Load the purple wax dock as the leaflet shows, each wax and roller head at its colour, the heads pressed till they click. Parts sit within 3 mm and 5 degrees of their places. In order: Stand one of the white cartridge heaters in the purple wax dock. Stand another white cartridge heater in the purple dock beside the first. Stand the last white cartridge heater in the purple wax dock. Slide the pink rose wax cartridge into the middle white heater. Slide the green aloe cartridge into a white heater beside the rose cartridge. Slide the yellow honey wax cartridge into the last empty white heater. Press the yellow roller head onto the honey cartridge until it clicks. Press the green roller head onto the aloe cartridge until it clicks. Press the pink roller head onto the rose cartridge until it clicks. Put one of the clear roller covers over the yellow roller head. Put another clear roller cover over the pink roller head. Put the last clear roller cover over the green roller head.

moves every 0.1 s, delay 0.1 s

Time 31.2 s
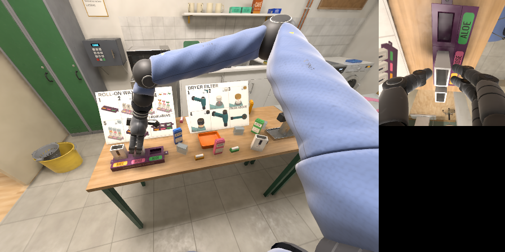C540 R438616356467594493522500402045t500465676i515533678m485533678e570509374 E492539

hold
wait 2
R501491499
R505483500e509489495
R521476501500501500500
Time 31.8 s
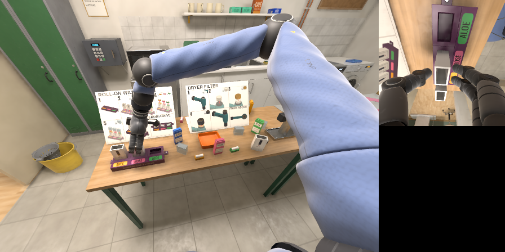C540 R439613356467594493522500402045t500465676i515533678m485533678e572507372 E492539

R539474502500503500500
R555478503500505500500
R563484504500506499500e565495483
R565490504500506499500e567498480
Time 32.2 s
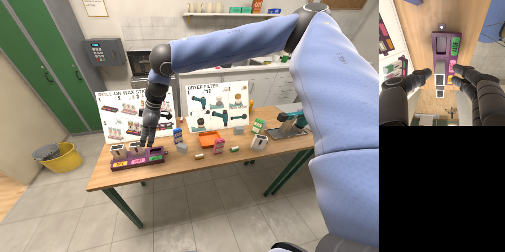C540 R459604358466594496515501401045t500465676i515533678m485533678e594503367 E492539

R565493503500506499500e567500476
R566496503499506499500e568505473
R567498503499506499500
R567498504500506499500
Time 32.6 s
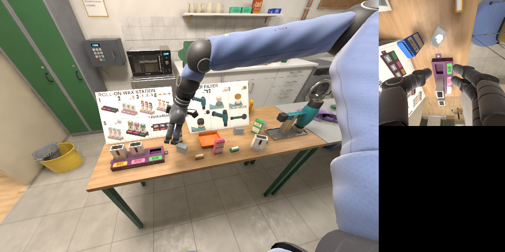C540 R487602360466594499506501400045t500465676i515533678m485533678e623504356 E492539

R567499504500507498500e564513464
R567498504500507498500e563514460
R566498504500506499500e561516456
R567498504499506499500e559520453
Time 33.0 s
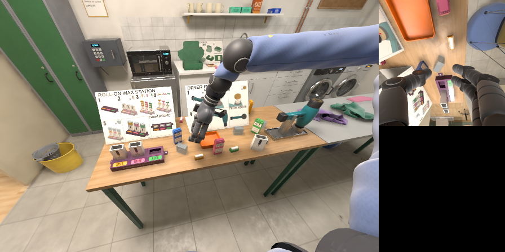C540 R515602362466594502497501400045t500465676i515533678m485533678e649511340 E492539

R567498504499507499500e555522451
R566498504500507498500e551524451
R567498505500506498500e546525450
R567498505500506498500e543527449
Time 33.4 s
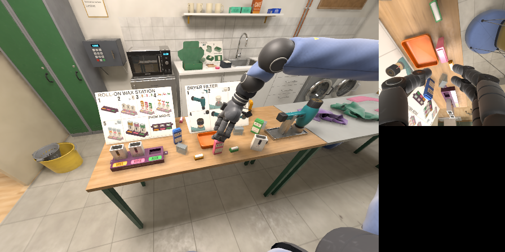C540 R543602365467594505488501401045t500465676i515533678m485533678e671520319 E492539

R567499504500507498500e538527449
R567498505500507498500
R567498505500507499500
R567499505500507498500
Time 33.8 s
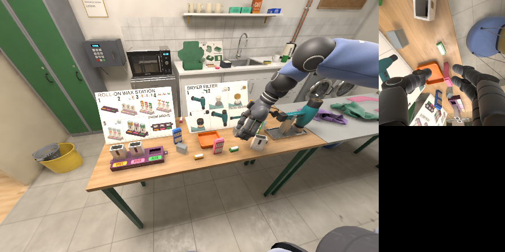C540 R571601367468594508478500402045t500465676i515533678m485533678e686533298 E492539

R564500504500506498500
R546500503500504498500
R527500502500503499500e506507482
R515500502500502498500e504500489
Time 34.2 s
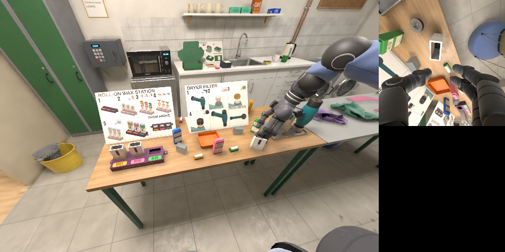C540 R591602369468594509472500404045t500465676i515533678m485533678e691541286 E492539

R513499501500502498500e503498490
R514500500e503501490
R515500501500502500500e504502487
R516503501e503504488
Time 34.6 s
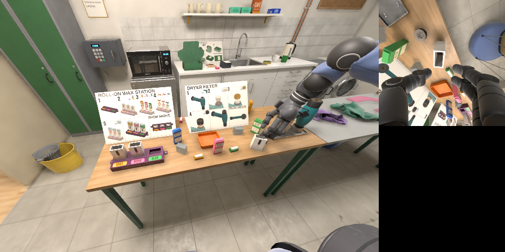C540 R597603369469595510470500405045t500465676i515533678m485533678e693540281 E492539

R515506501500501499500e504507490
R510505500e503506493
hold
hold
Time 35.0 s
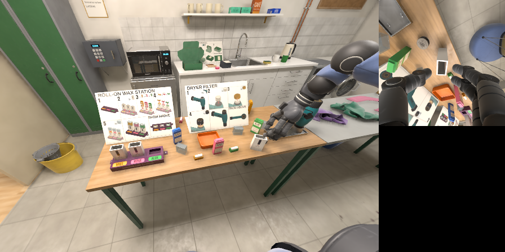C540 R602605370470595510469500405045t500465676i515533678m485533678e694541279 E492539

hold
R497504500500501500500
R496510500
R493518500
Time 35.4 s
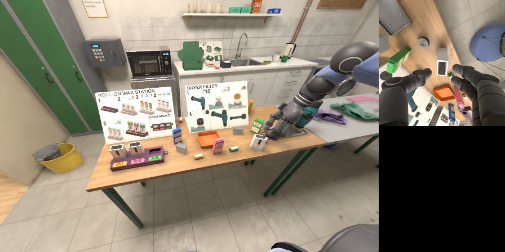C540 R601607370470595510468500405045t500465676i515533678m485533678e694542279 E492539

R491521500
R492521501
R494516501t500503500i500498500m500498500
R495511500i500497499m500497499
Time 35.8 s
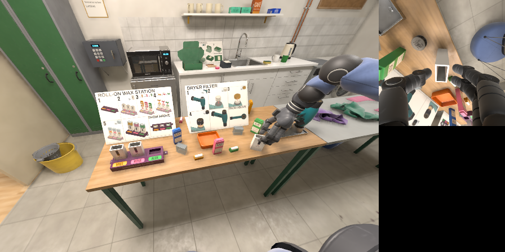C540 R598616371470595510468500405045t500466676i515533678m485533678e693542281 E492539

R496508499i500498500m500498500
Rt500504499i500496499m500496499
Rt500499500i500501500m500501500
Rt500499500i500500501m500500501
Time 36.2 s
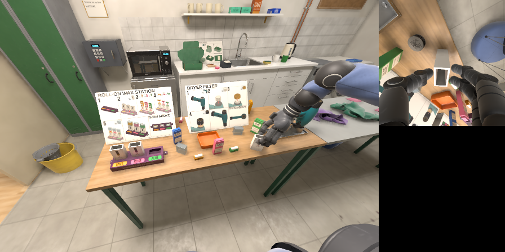C540 R598618371470595510468500405039t500469676i515530678m485530678e693543281 E492539

R499499499t500503501i500496501m500496501
hold
Ri500494500m500494500
Rt500505500i500494500m500494500
Rt500505500i500494500m500494500
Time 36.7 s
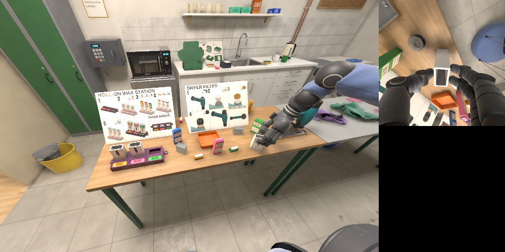C540 R598619371470595510468500405031t500472677i515525678m485525678e693543281 E492539

Rt500502499i500498499m500498499
Rt500508497i500494497m500494497
Rt500514495i500490496m500490496
Rt500515494i500489496m500489496
Rt500515495m500489497
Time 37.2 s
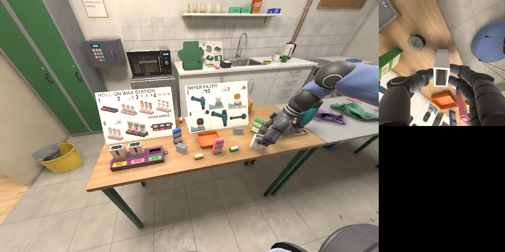C540 R598619371470595510468500405027t500474676i515523678m485523678e693543281 E492539

Ri500489496
hold
Rm500488496
hold
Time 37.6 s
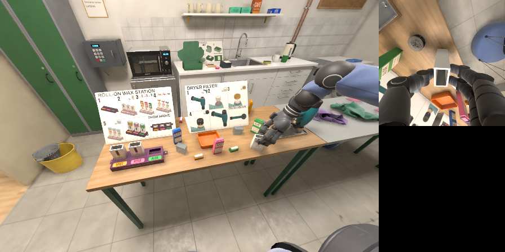C540 R598619371470595510468500405027t500474676i515523678m485523678e693543281 E492539

hold
R499497499
hold
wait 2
R499490499
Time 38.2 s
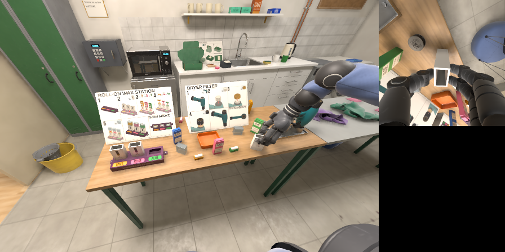C540 R598618371470595510468500405027t500474676i515523678m485523678e693543281 E492539

R496481499
R482470498500498500500
R467462496500496500500
R454458496500494499500
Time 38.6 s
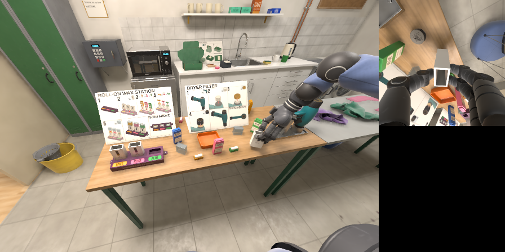C540 R591608371470595510471500404027t500474676i515523678m485523678e691535285 E492539

R447459495500493500500
R443460495500493500500
R443463495500493501500
R440469495500493501500
